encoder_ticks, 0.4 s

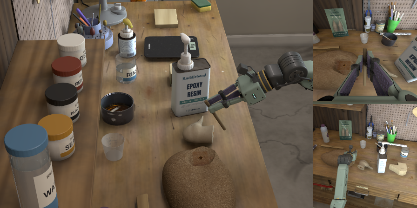R joints 99 88 -62 106 -93 59 10, 726 -358 1079, 86 -3 -52, -3 -100 0, 9. Torso joints 611. Base. Camera 971 848 1980, -5 -80 -59, -100 7 0
3180,3053,1347,3258,987,2725,2165,9,611,0,0,2048

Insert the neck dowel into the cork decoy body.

3172,2864,1303,3442,629,2514,2354,0,611,0,0,2048
